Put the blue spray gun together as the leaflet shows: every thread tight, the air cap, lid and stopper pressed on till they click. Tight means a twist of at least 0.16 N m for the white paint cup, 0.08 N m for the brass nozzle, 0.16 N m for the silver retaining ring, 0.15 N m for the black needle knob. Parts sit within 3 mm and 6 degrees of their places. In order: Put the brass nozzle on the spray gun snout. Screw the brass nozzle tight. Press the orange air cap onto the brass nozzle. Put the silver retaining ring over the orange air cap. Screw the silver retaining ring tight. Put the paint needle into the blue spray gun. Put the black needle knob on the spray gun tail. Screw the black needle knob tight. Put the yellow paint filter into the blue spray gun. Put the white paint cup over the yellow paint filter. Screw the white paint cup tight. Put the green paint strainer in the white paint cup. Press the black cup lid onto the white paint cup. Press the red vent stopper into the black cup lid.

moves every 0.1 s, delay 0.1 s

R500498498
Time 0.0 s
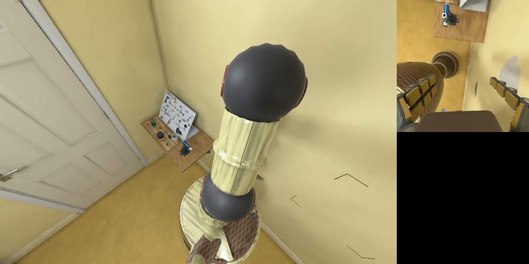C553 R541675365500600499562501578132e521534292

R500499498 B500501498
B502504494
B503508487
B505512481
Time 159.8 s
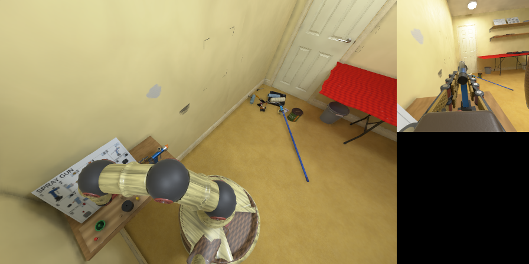C553 R423704341568500574574506432026e425611286

hold
hold
hold
hold
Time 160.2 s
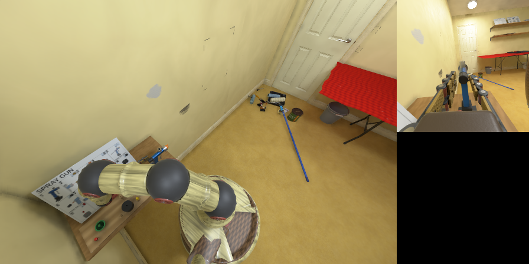C553 R423704341567500574574507433036e426611285

R498498497500500500504
R494498492499500501500
R489495484495500504500
R486491478489500507500
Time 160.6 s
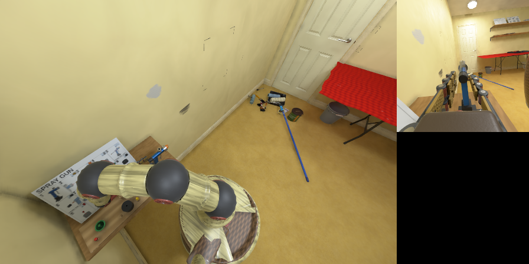C553 R422704339567501574574507433036e425611284

R487489472481500513500
R489490467474499518500
R490495463470498521500
R492502461468498523500
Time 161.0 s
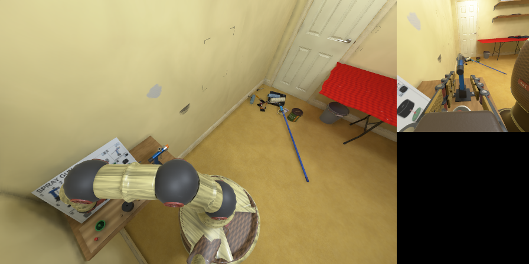C553 R416701328564531571574502433040e433592278

R492508460468499524500
R493513460469500525500
R494518462470502527500
R495521465472506528500
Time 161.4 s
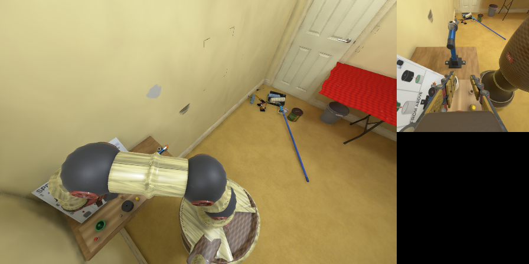C553 R412705310542578547576497435040e450570277

R496523472475513527500
R497524479479520525500
R498520488485521519500
R499514494490517512500
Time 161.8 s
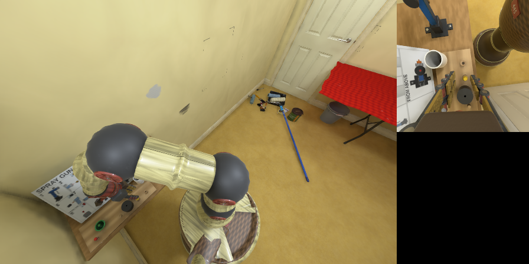C553 R409716297511599510564501423040e464563283

R500508497494510506500
R502504500
hold
R502499500
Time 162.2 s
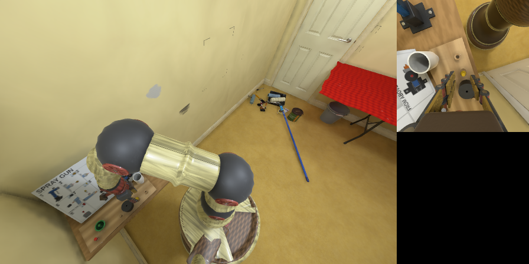C553 R408720295500600500551500414040e465563285

hold
hold
R503504500500500500487
R503510500
R503515500
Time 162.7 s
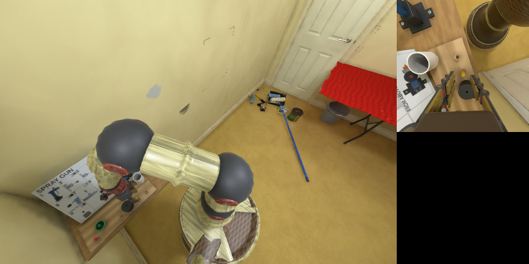C553 R408721295500600500551500414040e465564285

R502516500500500501500
R501511500
R501505500
hold
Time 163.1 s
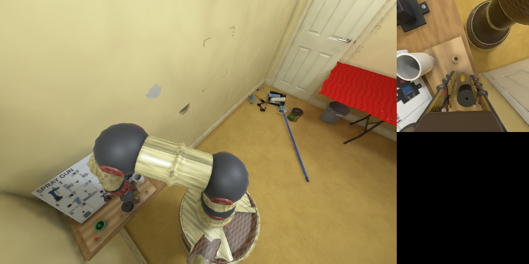C553 R409728295500600500551500414032e461568286

R502499500
hold
hold
R501498500500500500480
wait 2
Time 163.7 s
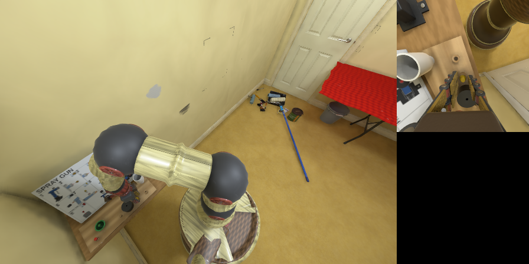C553 R409729295500600500551500414027e461568286

R502499500
hold
hold
R501498500
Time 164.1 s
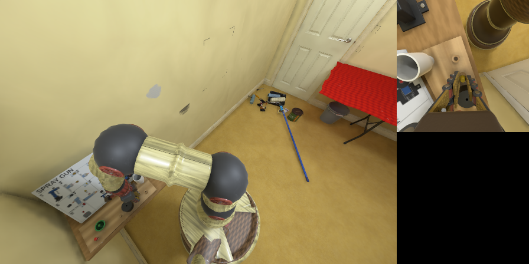C553 R409729295500600500551500414014e461568286

hold
hold
R501498500500500500496
hold
R501495500
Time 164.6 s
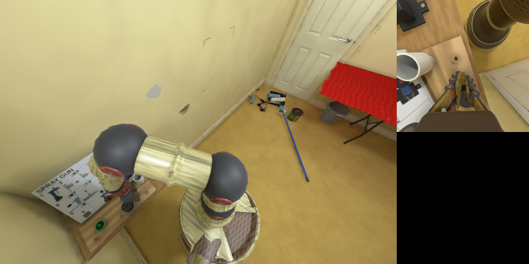C553 R409729295500600500551500414010e461568286

R502491500
R502485500
R501481500
R501483500
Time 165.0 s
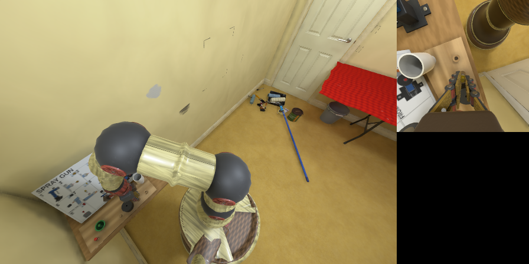C553 R409725295500600500551500414010e463566286

R501489500
R501495501
R501497501
hold
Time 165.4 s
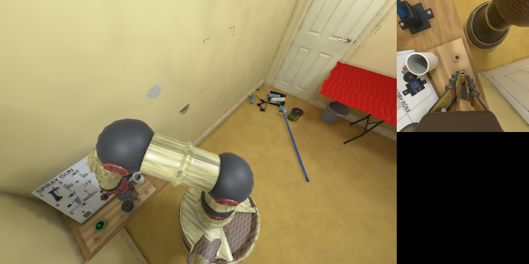C553 R409721295500600500551500414010e465563285

hold
R504490505500498501500
R507480512500496501500
R513468523499494501500
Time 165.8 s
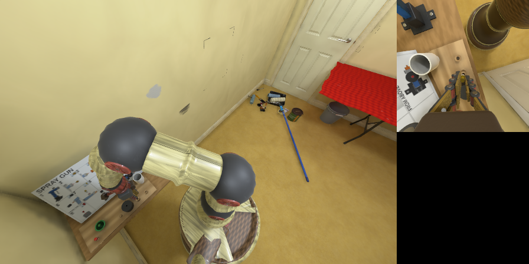C553 R410718297499600500553500415010e467562286

R518460534499493500500
R522457542499492500500
R524459547499492500500
R525462549499492500500
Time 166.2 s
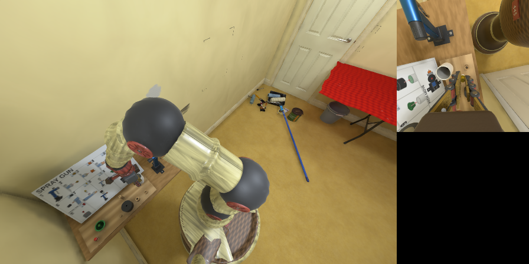C553 R417702312497600497562499421010e480553289

R525463550500492500500
R526465551500492500500
R526466552500492500500
R527469554500491500500
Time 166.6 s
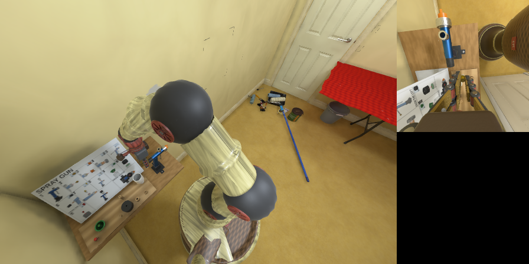C553 R427687333495600494571499429010e493547292

R527473553500491500500
R524482547500492501500
R520492539500494500500
R513500524501496500500
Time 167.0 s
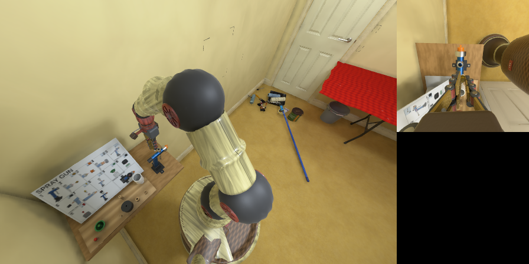C553 R437677354494600492579500438010e498545296

R506505511
R502506502
R501504500
R501502500
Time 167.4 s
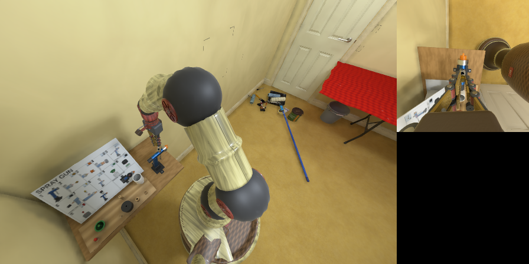C553 R440679359494600493580500440010e497546300

R501502500
hold
hold
R501499499
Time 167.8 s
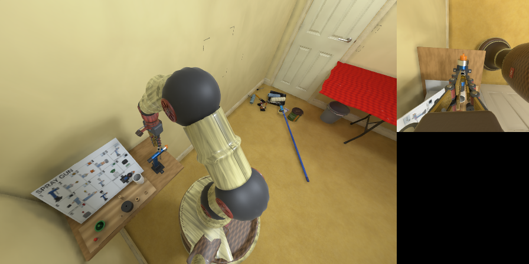C553 R440681359494600493580500440010e497546300

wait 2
R501498500
hold
R500500499
R499502498499500499500
R498505498499500498500
R498506498
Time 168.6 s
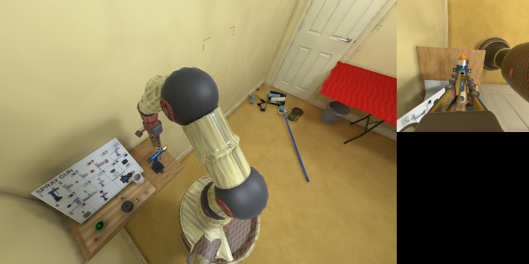C553 R439682358495600492580499440010e496547301

R499507498
R501507498500500500500
R502505499
R501503500
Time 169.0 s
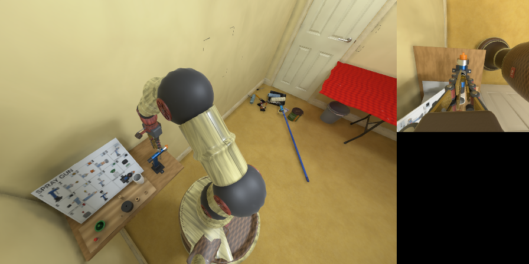C553 R439685358497600492580498440010e494548303

hold
hold
hold
R501502499
R501505499
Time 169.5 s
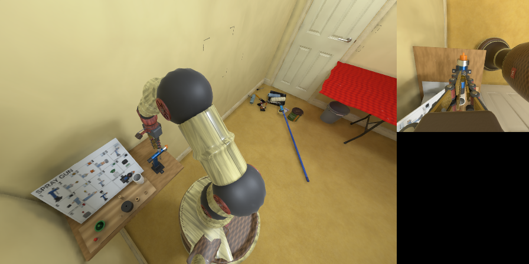C553 R438686358496600492580498440010e493548303

R501508499
R501508499
R501505499
R501502500
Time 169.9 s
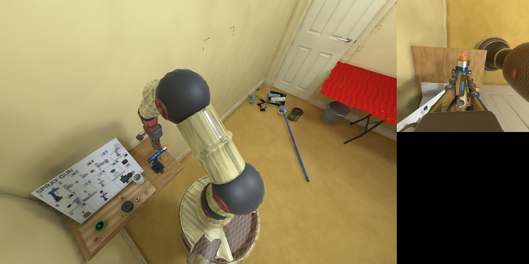C553 R439689358497600492580498440010e492550305

hold
hold
R501499500499500500513
hold
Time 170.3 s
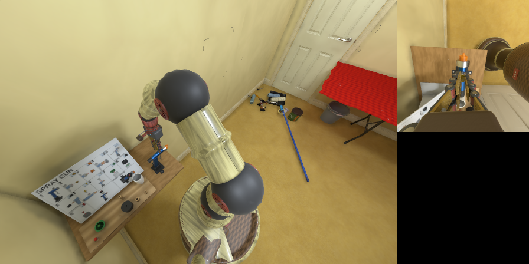C553 R438690358496600492580498440010e492550305

R501498500500500500500
R501498499
hold
hold
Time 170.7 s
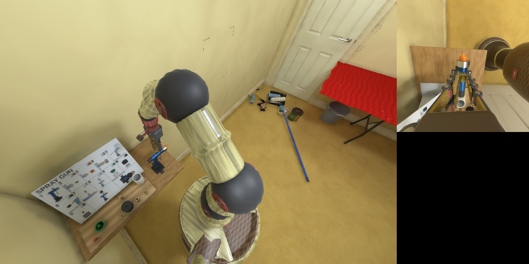C553 R439690358497600491580498440023e492550305

hold
hold
R501494500500499500540
R500488499500497500540
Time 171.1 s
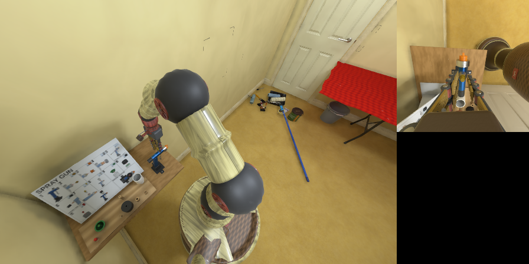C553 R439690358497600491580497440023e492550305

R496483495501491501540
R492482489501483501540
R485486482502473501540
R479492476503465502535
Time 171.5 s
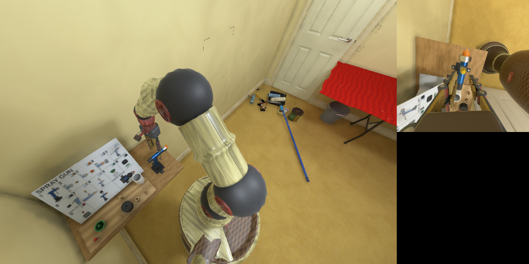C553 R435683355497600492590499457036e493548302

R476499472502461502500
R476503471502459502500
R476506472502458502500
R476509472502459502500
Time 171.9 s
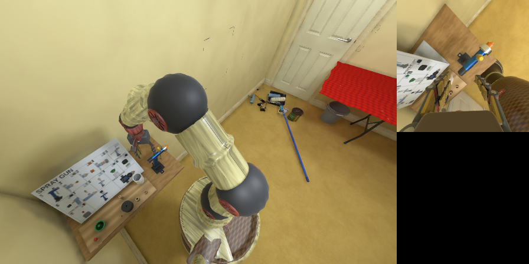C553 R425684343498600495599502516067e491547297

R477512472502459502500
R478515473502459501500
R479519475502459501500
R481524477501458501500
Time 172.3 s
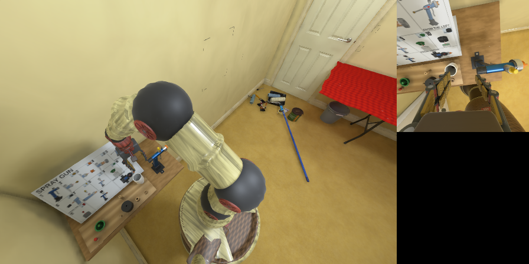C553 R414690331500600498570502571067e484550295

R484529481501459501500
R488533485501462501500e476519502
R493529490501470501500
R497522495501480501500
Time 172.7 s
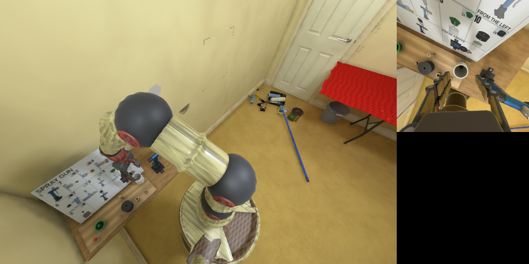C553 R408703323501600500517500598067e474555295

R500511499500490501500
R503505500
R502500501500500501500
hold
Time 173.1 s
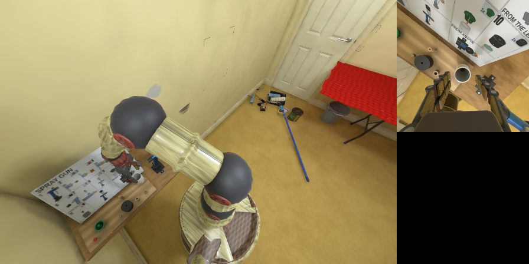C553 R407708322500600500504500600067e470558296

R501498500
hold
R501499500
R501503500
R500508499
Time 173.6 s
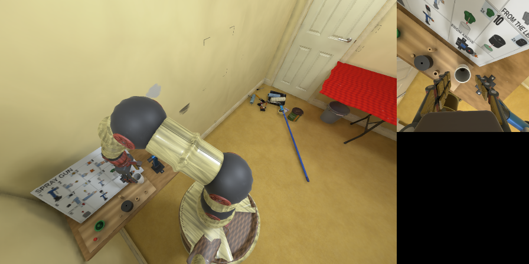C553 R407708322500600500504500600067e470558296

R500514499
R500518500500501500500
R500519500
R501515500
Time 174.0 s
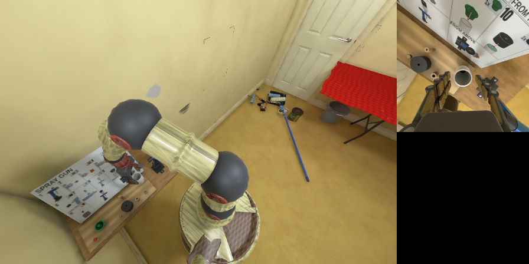C553 R407714322500600500505500600067e466562297

R502509500
R502503500
R501500500
hold
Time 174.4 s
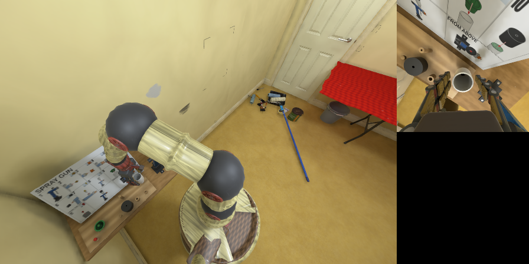C553 R407719322500600500505500600067e464565298

hold
hold
R502499500500500500477
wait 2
R501498500
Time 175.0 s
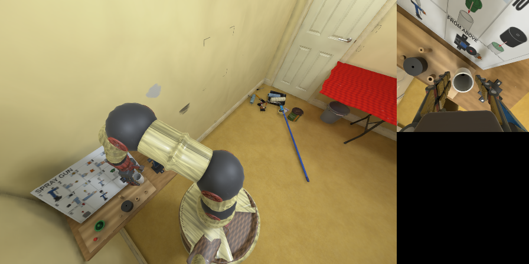C553 R407720322500600500505500600067e464565298

hold
hold
hold
hold
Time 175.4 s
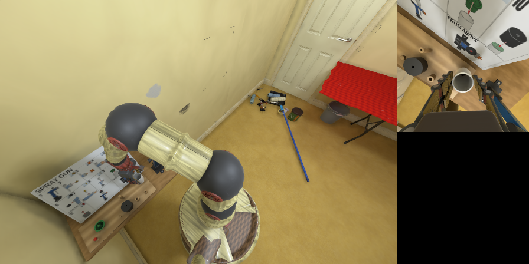C553 R407720322500600500505500600051e464565298

hold
hold
R501496500500500500490
R501493500
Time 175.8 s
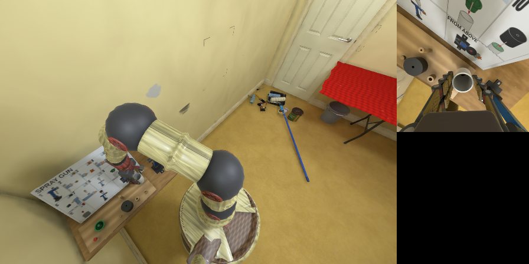C553 R407719322501600500505500600050e464565298

R502488500
R502484500
R501483500
R501487500
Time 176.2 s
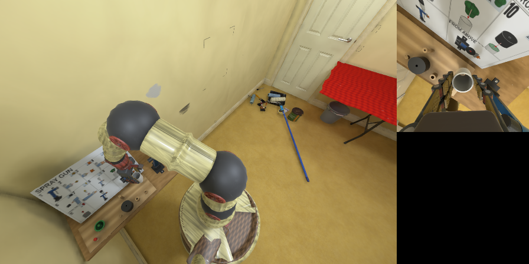C553 R407714322500600500505500600050e466562297

R501492500
hold
hold
hold
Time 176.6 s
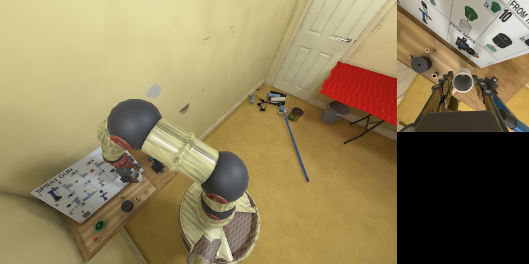C553 R406712322501600500505500600050e467561297

R502490501500493501500
R503480502500485501500
R506465504500474500500
R509454507500465499500
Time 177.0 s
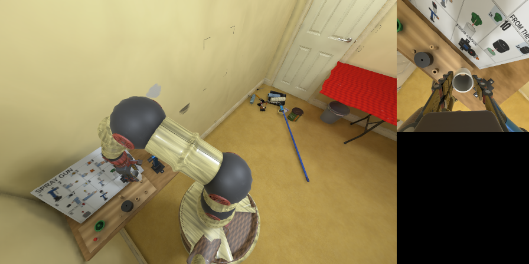C553 R407707323500600500489500599050e470559296

R513448512500459499500
R517447517500457499500
R522449523500458499500
R526453527501459499500
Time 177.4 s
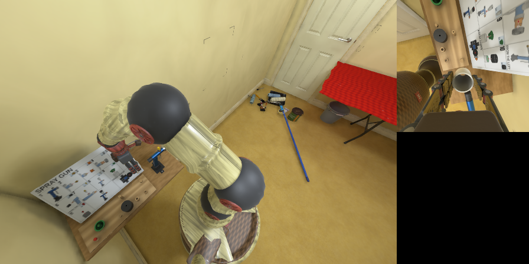C553 R412685329499600500433500574050e483549293

R529459531501461499500
R532463534500462499500
R536470538500462499500
R537477540501464499500
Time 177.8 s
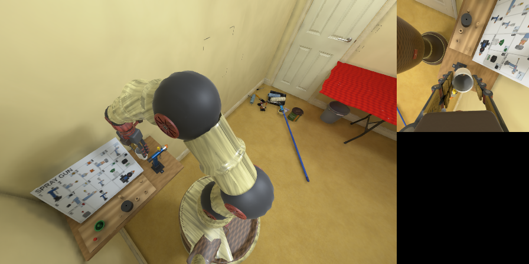C553 R424668342499600499403499524050e496542291

R534489536501468499500
R529499530501473499500
R519507519501482499500
R509509509501492499500
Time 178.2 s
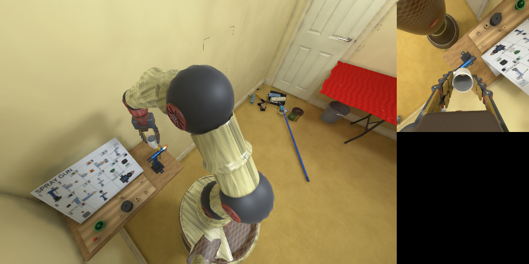C553 R437664356499600499402499480050e500541292

R504507502501497499500
R502504500
R502502500
R501502500
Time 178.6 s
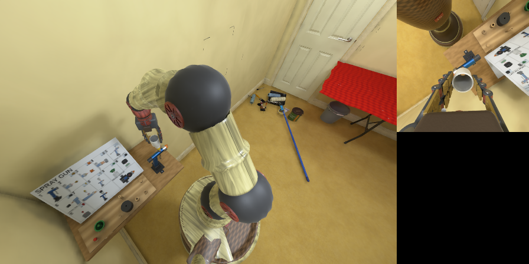C553 R438668358500600499403500475050e500542294

R501501500
hold
hold
R501500499
R501503499
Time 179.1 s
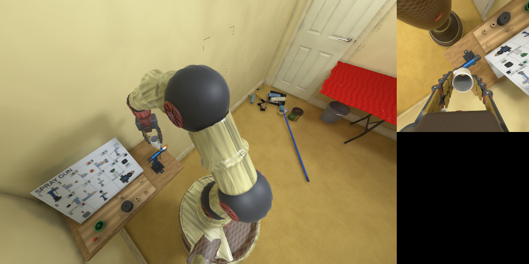C553 R438669358500600499403500475050e499542294

R501506499
R501508500
R501509500
R501510499
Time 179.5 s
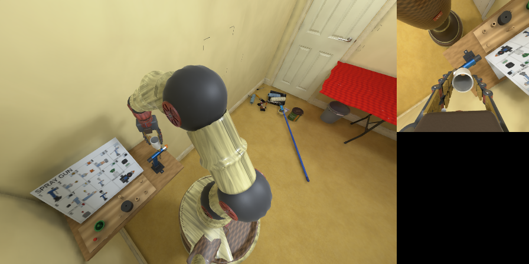C553 R438671357500600499403500475050e498543295

R501509499
R501508500
R501505500
R501502500
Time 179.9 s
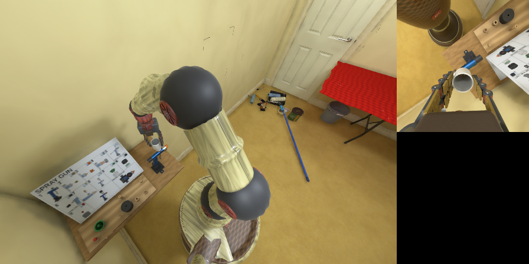C553 R438676357500600499403500475050e497544297

R501501500
hold
hold
R501501500500524500500
